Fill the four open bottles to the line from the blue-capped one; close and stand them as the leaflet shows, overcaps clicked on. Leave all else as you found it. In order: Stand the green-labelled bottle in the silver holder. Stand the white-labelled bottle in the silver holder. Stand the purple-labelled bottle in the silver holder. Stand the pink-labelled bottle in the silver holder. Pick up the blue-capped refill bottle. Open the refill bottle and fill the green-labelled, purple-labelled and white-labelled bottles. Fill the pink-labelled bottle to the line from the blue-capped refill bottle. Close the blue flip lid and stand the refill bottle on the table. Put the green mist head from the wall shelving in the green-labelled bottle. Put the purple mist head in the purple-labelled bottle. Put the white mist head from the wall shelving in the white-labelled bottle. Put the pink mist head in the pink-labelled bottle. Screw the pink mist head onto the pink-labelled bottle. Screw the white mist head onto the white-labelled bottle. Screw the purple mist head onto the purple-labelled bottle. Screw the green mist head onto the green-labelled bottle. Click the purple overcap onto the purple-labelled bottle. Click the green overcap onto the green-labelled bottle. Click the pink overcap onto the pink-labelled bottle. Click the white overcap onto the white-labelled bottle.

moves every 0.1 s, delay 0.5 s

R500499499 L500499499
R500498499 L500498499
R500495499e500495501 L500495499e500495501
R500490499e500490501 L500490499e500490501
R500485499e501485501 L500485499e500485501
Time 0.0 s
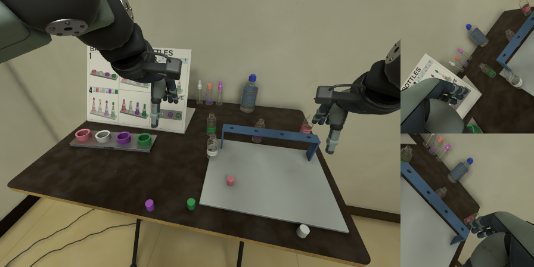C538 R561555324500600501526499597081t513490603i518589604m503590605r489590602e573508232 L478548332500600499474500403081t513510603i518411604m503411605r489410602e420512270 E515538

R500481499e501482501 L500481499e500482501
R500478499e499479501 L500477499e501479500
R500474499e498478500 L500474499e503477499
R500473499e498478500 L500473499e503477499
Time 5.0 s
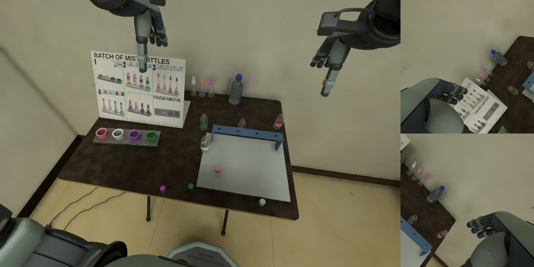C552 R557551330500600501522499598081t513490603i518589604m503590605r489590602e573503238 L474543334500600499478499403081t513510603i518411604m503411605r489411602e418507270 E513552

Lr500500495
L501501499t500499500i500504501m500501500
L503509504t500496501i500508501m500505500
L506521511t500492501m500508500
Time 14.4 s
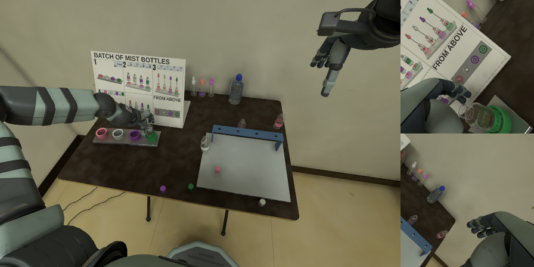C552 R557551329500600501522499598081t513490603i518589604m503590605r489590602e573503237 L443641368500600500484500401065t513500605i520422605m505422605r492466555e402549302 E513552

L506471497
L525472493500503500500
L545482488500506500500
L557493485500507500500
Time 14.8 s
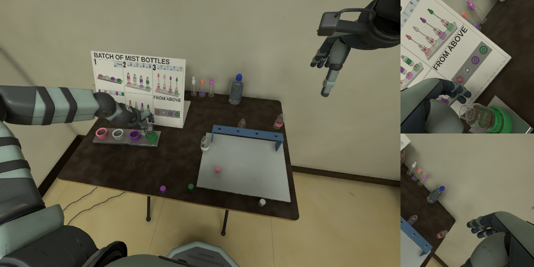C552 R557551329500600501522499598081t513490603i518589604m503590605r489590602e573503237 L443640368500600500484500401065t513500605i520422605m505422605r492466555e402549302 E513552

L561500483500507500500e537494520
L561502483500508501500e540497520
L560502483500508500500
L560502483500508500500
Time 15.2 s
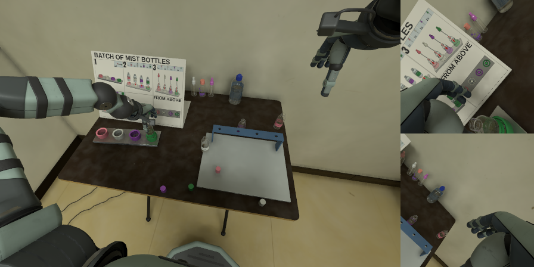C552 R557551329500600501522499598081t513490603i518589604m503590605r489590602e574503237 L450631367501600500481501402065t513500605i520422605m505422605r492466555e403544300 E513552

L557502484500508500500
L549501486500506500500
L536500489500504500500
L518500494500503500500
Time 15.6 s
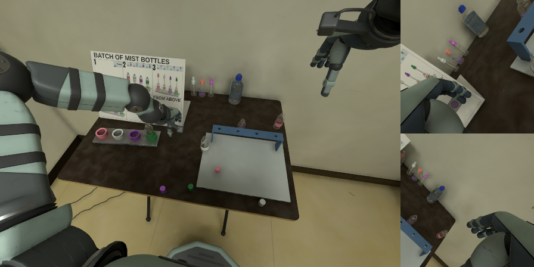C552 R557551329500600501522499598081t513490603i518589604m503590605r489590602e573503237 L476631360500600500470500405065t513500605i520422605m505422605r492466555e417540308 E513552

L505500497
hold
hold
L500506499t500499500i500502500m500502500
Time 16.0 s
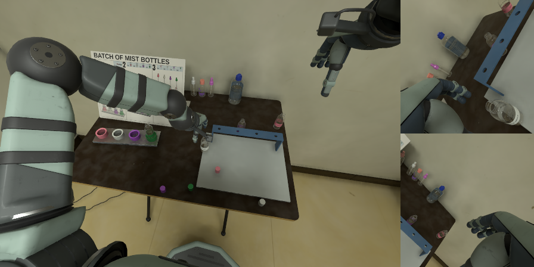C552 R557551329499600501522499598081t513490603i518589604m503590605r489590602e573503237 L498632354500600500461500408065t513500605i520422605m505422605r492466555e436538313 E513552

L501514499t500495500i500505500m500505500
L501516498t500492500i500508500m500509500
L500515498t500489500i500510500m500510500
L500513498t500489500i500511500m500511500
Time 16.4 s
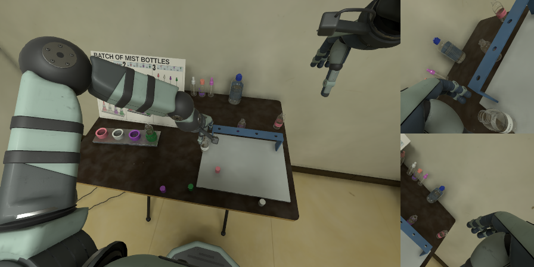C552 R557551329500600501522499598081t513490603i518589604m503590605r489590602e573503237 L501632353500600500459500409065t513500605i520422605m505422605r492466555e441538313 E513552

L500512498t500489500i500511500m500511500
L500509499t500490500i500511500m500511500
L500506499t500491500i500505500m500505500
L500503499t500501500i500501500
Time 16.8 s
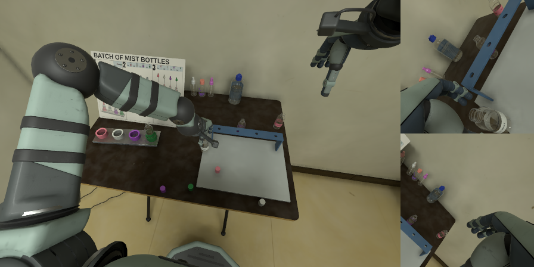C552 R557551329499600501522499598081t513490603i518589604m503590605r489590602e573503237 L501637352500600500459500409053t513494605i520429605m505429605r492466555e442541315 E513552

Lt500495499i499503499m500502499
Lt501489497i499506498m500505498r500500498
Lt501484496i499508498m500507498
L499500499r500500497
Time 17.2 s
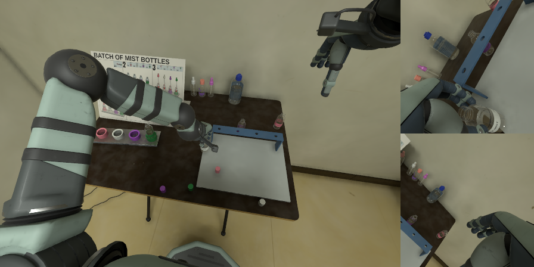C552 R557551329499600501522499598081t513490603i518589604m503590605r489590602e573503237 L502642352500600500459500409029t513482605i520441606m505441606r492466555e443545316 E513552

Lt502484496i499509498m499508498
Lr500500498
L499498499r500500498
L497488499e493496498
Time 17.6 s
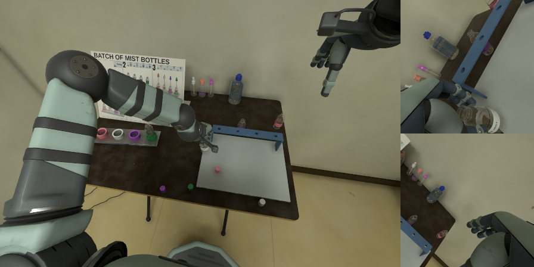C552 R557551329499600501522499598081t513490603i518589604m503590605r489590602e573503237 L502643352500600500459500409028t513482604i520442605m505442605r492466554e444545317 E513552

L491478498r500500498
L473476494
L453480491t500485496r500499498
L442485490
L437488491
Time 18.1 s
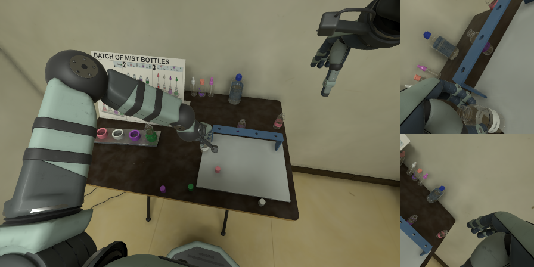C552 R557551329499600501522499598081t513490603i518589604m503590605r489590602e573503237 L501643352500600500459500409027t513482604i520442605m505442605r492466551e443545317 E513552

L437491494r500499499e435507470
L437493498e438515466
L438496503e444520463
L439499509e454524465
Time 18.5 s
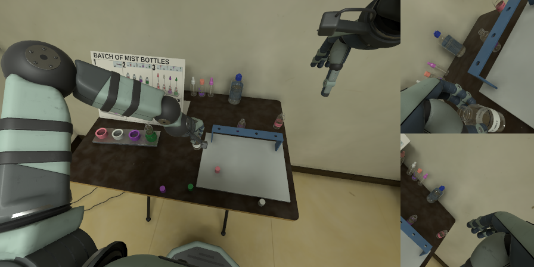C552 R557551329499600501522499598081t513490603i518589604m503590605r489590602e573503237 L487633350500600500459500409027t513482604i520442605m504443605r492466549e423538309 E513552

L439501515e463526469
L440503520
L442505523
L445506526
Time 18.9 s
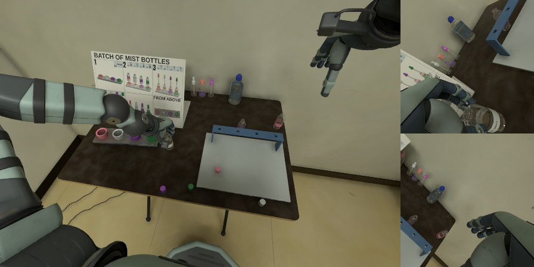C552 R557551329499600501522499598081t513490603i518589604m503590605r489590602e573503237 L463630348500600500459500409027t513482604i520442605m504443605r492465548e402541298 E513552

L447507528
L451507527
L460504522
L471502516
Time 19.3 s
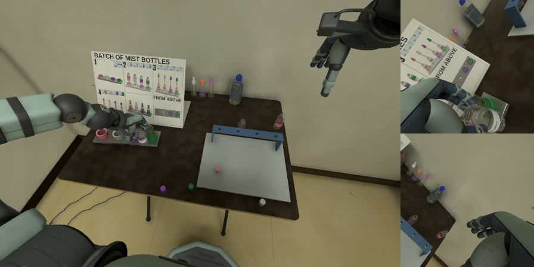C552 R557551330500600501522499598081t513490603i518589604m503590605r489590602e574503238 L438630355501600500459501409027t513482604i520442605m504443605r492465548e386552285 E513552

L486500508
hold
hold
L501499498
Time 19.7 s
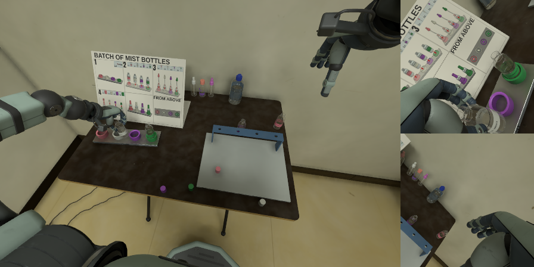C552 R557551330500600501522499598081t513490603i518589604m503590605r489590602e574503237 L414634367500600500459500409027t513482604i520442605m504443605r492465548e384555284 E513552

hold
hold
hold
L502499498
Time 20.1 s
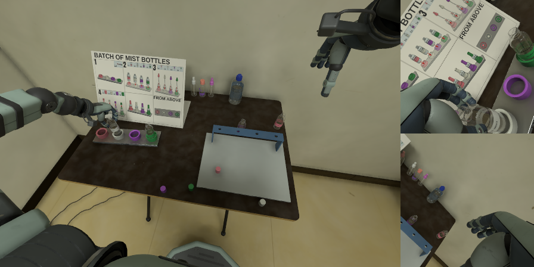C552 R557551329500600501522499598081t513490603i518589604m503590605r489590602e574503237 L406635371500600500459500409027t513482604i520442605m504443605r492465548e386556287 E513552

hold
hold
hold
L500503501499500501500
L501507502498500502500
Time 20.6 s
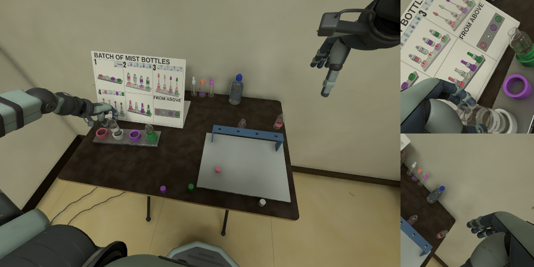C552 R557551329500600501522499598081t513490603i518589604m503590605r489590602e574503237 L406635371500600500459500409027t513482604i520442605m504443605r492465548e386556286 E513552

L502510502498500501500
L501510500
L500510498
L500510498
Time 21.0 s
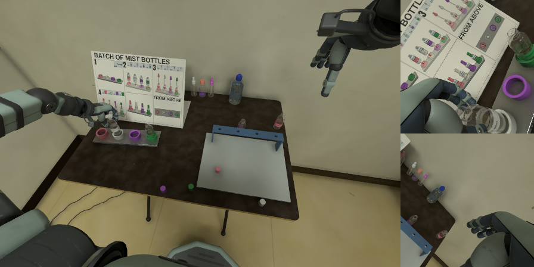C552 R557551329500600501522499598081t513490603i518589604m503590605r489590602e574503237 L407635371500600500459500409027t513482604i520442605m504443605r492465548e386556286 E513552

L500507498
hold
hold
hold
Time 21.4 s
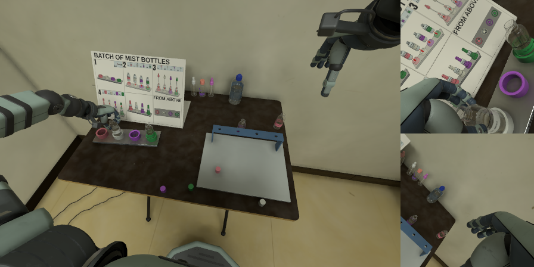C552 R557551329500600501522499598081t513490603i518589604m503590605r489590602e573503237 L407640372499600498459497409027t513482604i520442605m504443605r492465548e388556290 E513552

Lt500488498i499506499m501505498r500499499
Lt500496500i500502500m500502500r500500499
L500500499t500501500i500499500m500499500r500501500
Lr500501501
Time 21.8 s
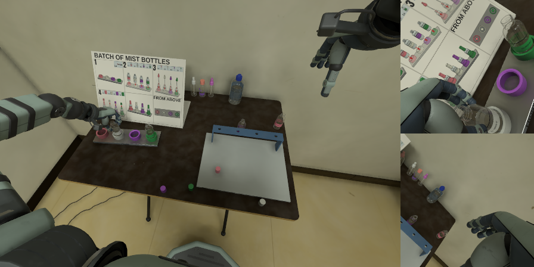C552 R557551330500600501522499598081t513490603i518589604m503590605r489590602e573503238 L407642372499600498459498409027t513482604i520443605m504443605r492465548e388557291 E513552

Li500499500m500499500r500500501
Lt500500499i500499500m500499500
L501499498t500502500i500497500m500497500
Lt500507500i500492500m500492500r500501502
Lt500509500i500489500m500489500r500501504
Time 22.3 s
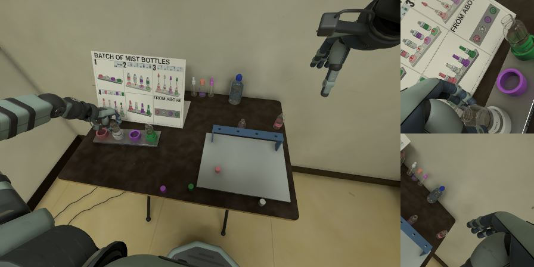C552 R557551330500600501522499598081t513490603i518589604m503590605r489590602e573503238 L407642372499600498459498409029t513484605i520442605m505443605r492465547e388557291 E513552

Lt500511500i500488500m500487500r500501505
Lt500511500i500489500m500488500r500501505
Lt500507500i500492500
Lr500500502
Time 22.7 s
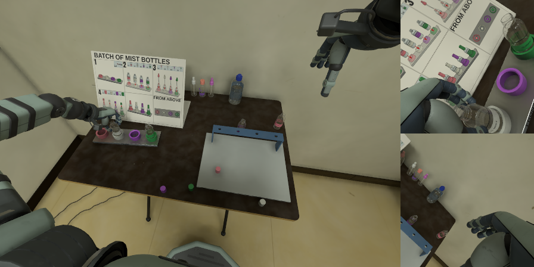C552 R557551329500600501522499598081t513490603i518589604m503590605r489590602e574503237 L407642372499600498459498409032t513485604i520440605m505441605r492465548e388557291 E513552

Lm501498500
hold
L501498499
hold
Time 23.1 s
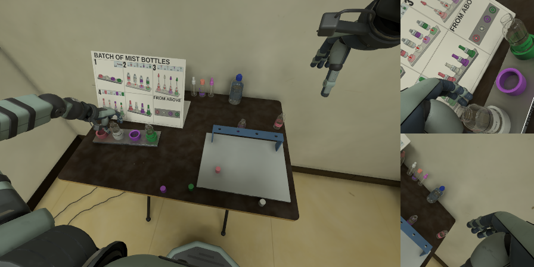C552 R557551329500600501522499598081t513490603i518589604m503590605r489590602e574503237 L407642372499600498459498409057t513496604i520426605m505426605r492466553e388557291 E513552

L501498499
hold
L500498499
L500495499
L501484498
L501472497e496492491
L499459490e491490482
L497451482e488489475
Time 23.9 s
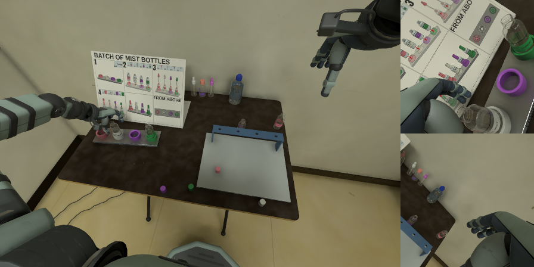C552 R557551329500600501522499598081t513490603i518589604m503590605r489590602e574503237 L407642372499600498459498409065t512500604i520422605m506422605r492466555e388557291 E513552

L495450474e485495470
L494454471e484508472
L495462474e487516480
L497471480e492515489
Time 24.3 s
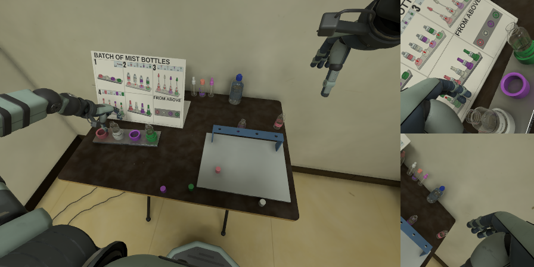C552 R557551329500600501522499598081t513490603i518589604m503590605r489590602e574503237 L407636372499600498459498409065t512500604i520422605m506422605r492466555e387555288 E513552

L498484488e497509497
hold
hold
hold
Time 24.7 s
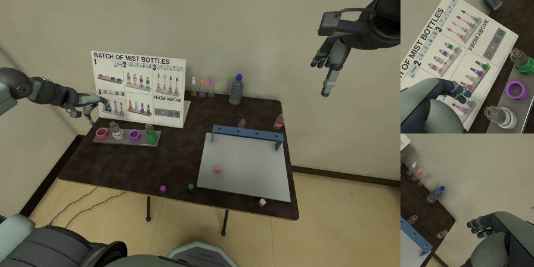C552 R557551329499600501522499598081t513490603i518589604m503590605r489590602e573503238 L405615363499600499459498409066t512500604i520422605m506422605r492466555e380555276 E513552

B500500499
B504500490
B511499475
L502499500 B518497458
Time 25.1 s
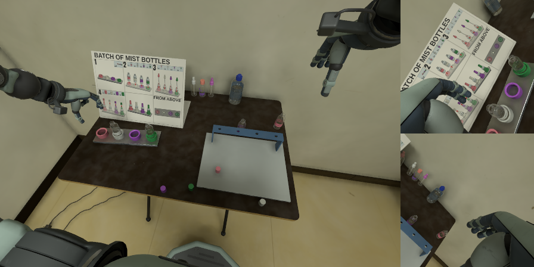C552 R557551330500600501522499598081t513490603i518589604m503590605r489590602e574503238 L404608358499600498459498409066t512500604i520422605m506422605r492466555e378560273 E513552

B523496444
B527496437
B527496436
B525496441
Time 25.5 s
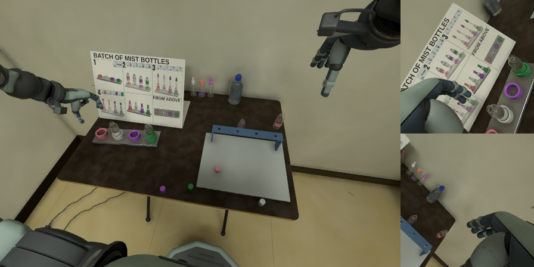C552 R557551330500600501522499598081t513490603i518589604m503590605r489590602e574503238 L404608358499600498459498409066t512500604i520422605m506422605r492466555e378560273 E513552

B520497451
B514498466
B507499484
hold
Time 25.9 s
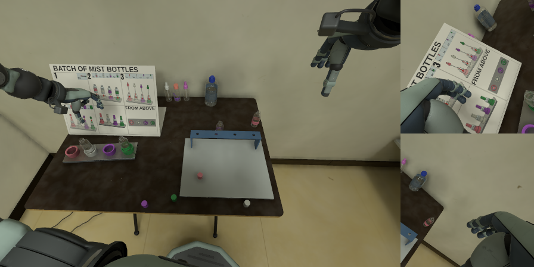C552 R558551330499600501522500598081t513490603i518589604m503590605r489590602e575503237 L404608358498600498459498409066t512500604i520422605m506422605r492466555e380559277 E513552

hold
hold
hold
hold
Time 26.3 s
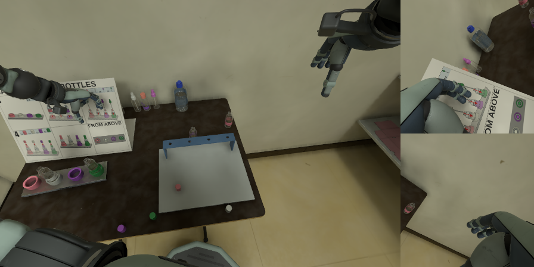C552 R557551329499600500522500598081t513490603i518589604m503590605r489590602e573503236 L403608357498600498459497409066t512500604i520422605m506422605r492466555e377560272 E513552

hold
hold
hold
L515504499500501500500
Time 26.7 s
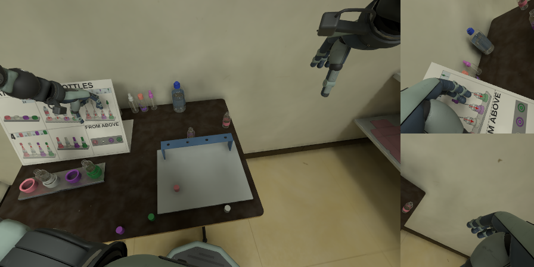C552 R557551329500600501522499598081t513490603i518589604m503590605r489590602e574503238 L404608358499600498459498409066t512500604i520422605m506422605r492466555e378560273 E513552

L531509502500502500500e504497509
L547513504500503500500e507494515
L557517505501504500500e512484519
L563518505501504500500e518478525
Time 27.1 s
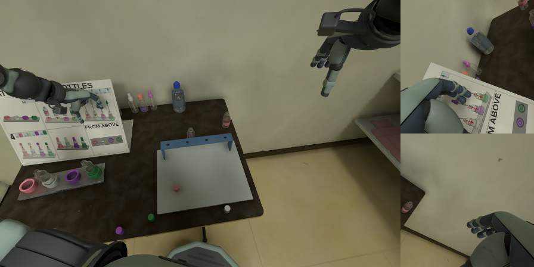C552 R557551330500600501522499598081t513490603i518589604m503590605r489590602e573503237 L403608358498600498459498409066t512500604i520422605m506422605r492466555e378560273 E513552

L564518504501504499500e525475530
L565519504501505499500e531479535
L565519505501505499500
L565519505501504499500
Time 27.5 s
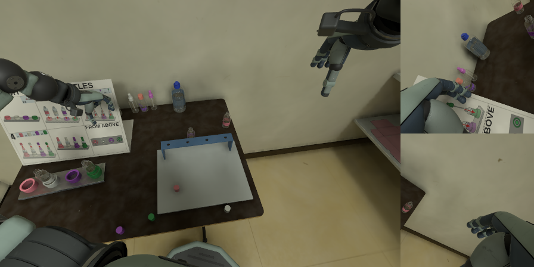C552 R557551330500600501522499598081t513490603i518589604m503590605r489590602e574503238 L415612359498600498456497410066t512500604i520422605m506422605r492466555e380558276 E513552

L565519505501504499500
L563518505502504499500
L561517505502504499500
L550514503501504499500e539508524
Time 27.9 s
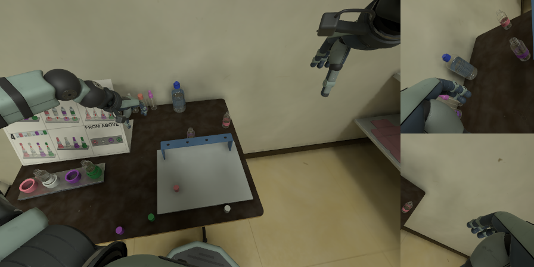C552 R557551330500600501522499598081t513490603i518589604m503590605r489590602e573503238 L442620361498600499451498413066t512500604i520422605m506422605r492466555e390548289 E513552

L538511502501503499500e529509517
L519505501e516506509
L506501500
L499499499500500500500
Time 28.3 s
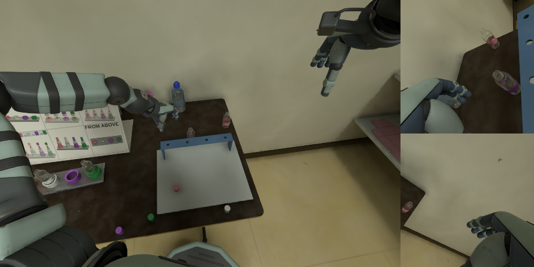C552 R557551329500600501522499598081t513490603i518589604m503590605r489590602e573503237 L470629364499600499445499416066t512500604i520422605m506422605r492466555e409545305 E513552

L499499499
hold
hold
hold
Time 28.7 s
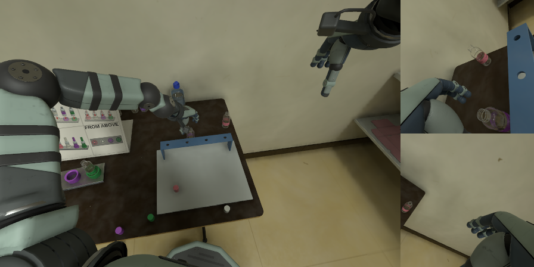C552 R557551329500600501522499598081t513490603i518589604m503590605r489590602e573503237 L486634365500600500442500419066t512500604i520422605m506422605r492466555e422547313 E513552

L500507499t500495500i500503500m500503500
L501514499t500491500i500507500m500507500
L502517499t500489500i500509500m500510500
L502515499t500488500i500510500m500511500
L501513499t500488500i500511500m500511500
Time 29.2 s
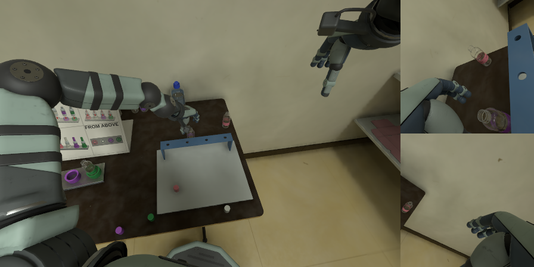C552 R557551329499600501522499598081t513490603i518589604m503590605r489590602e573503237 L486634365500600500442500419066t512500604i520422605m506422605r492466555e422547313 E513552

L500511499t500490500i500511500m500511500
L500509499t500499500i500503500m500501500
L500506499t500496499i499503499m500503499
L500504499t501490498i499505499m499505498r500500498
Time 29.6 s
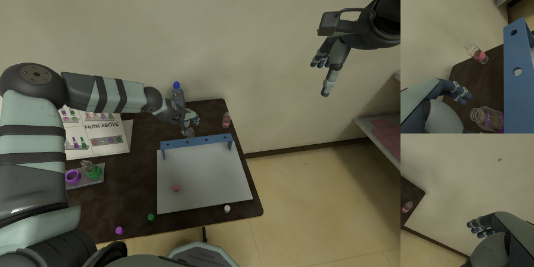C552 R557551329500600501522499598081t513490603i518589604m503590605r489590602e573503237 L487639365500600500442500419052t513492604i520428605m506428605r492466555e423550314 E513552

L500501499t501485497i499508499m499508498
Lr500500497
Lt501486497i499508498m500507498
Li499509498r500500498
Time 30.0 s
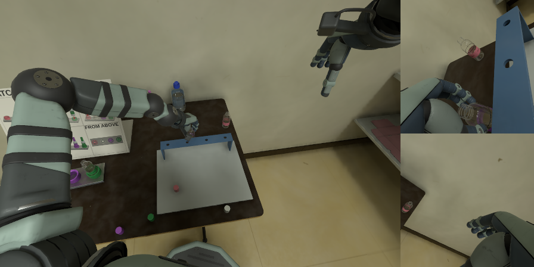C552 R557551329500600501522499598081t513490603i518589604m503590605r489590602e573503237 L487644365500600500442500419030t512482604i520439606m506440605r492466555e424553316 E513552

Lt502486496r500500498
Li499508498r500500498
L500498499
L499486499r500499498
L498471501
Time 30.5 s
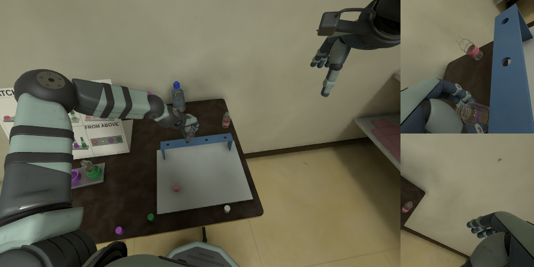C552 R557551329500600501522499598081t513490603i518589604m503590605r489590602e573503237 L487645365500600500442500419027t512480604i520441605m505441605r492466552e425554316 E513552

L493453504
L485441507t501485497r500499498e483473483
L475440507e477477480
L465446506500502500500
L452461501500508500500
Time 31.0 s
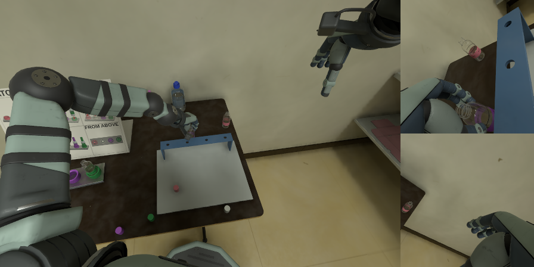C552 R557551329500600501522500598081t513490603i518589604m503590605r489590602e573503237 L487642365500600500442500419027t513480604i520441605m505442605r492466549e424552315 E513552

L440478495499514500500
L434491490499516500500
L433497488500516501500
L434500484500515501500
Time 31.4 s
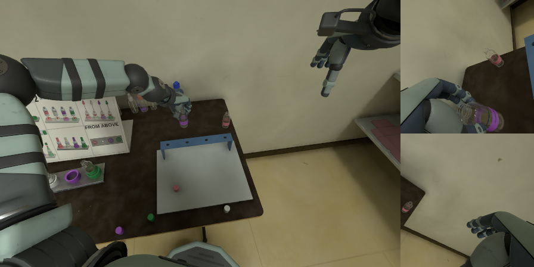C552 R557551329499600501522499598081t513490603i518589604m503590605r489590602e573503237 L478618368500600500441500419027t513480604i520441605m505442605r492464547e417542308 E513552

L434499481500513501500e471517473
L436499477500505500500
L437499473500495500500e471527466
L438499468499489501500e471546467
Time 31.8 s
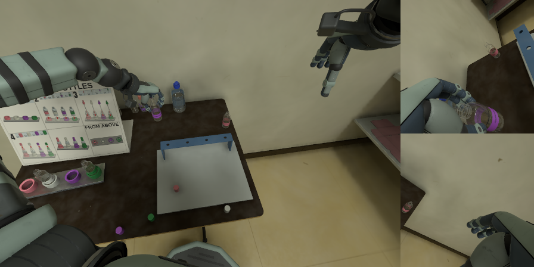C552 R557551329500600501522499598081t513490603i518589604m503590605r489590602e573503237 L453610366501600500427500432027t512480604i520441605m505442605r492464547e400541296 E513552

L445499467499488501500e479558475
L462501475499491501500
L480500486499495502500
L488498491499496502500
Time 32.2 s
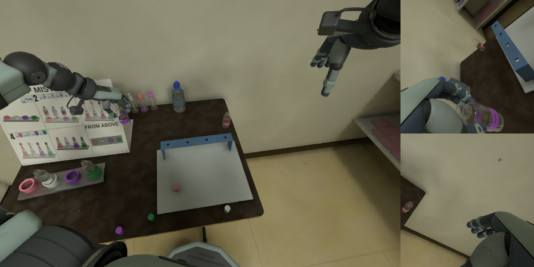C552 R557551329499600501522500598081t513490603i518589604m503590605r489590602e573503237 L421609356501600501420502440027t512480604i520441605m505442605r492464547e382552278 E513552

L490499492499497501500
L489499492499497501500e499503495
Re498499501 L489499491500497501500e498499492
Re498500502 L490500491500497500500t500485496r500499500e497498491
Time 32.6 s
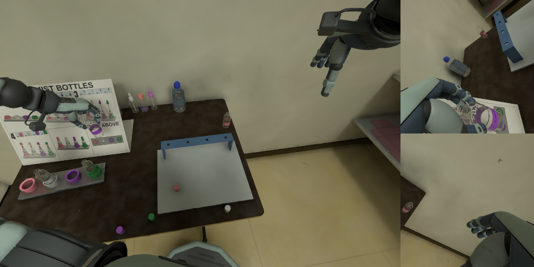C552 R557550330500600501522499598081t513490603i518589604m503590605r489590602e574503238 L405610347502600501428502431027t512480604i520441605m505442605r492464547e377570271 E513552

L490499492500497500500e497499492
L490499492e498499492
L490499492500498501500e498499492
R501500499 L481505485500495500500e497505482
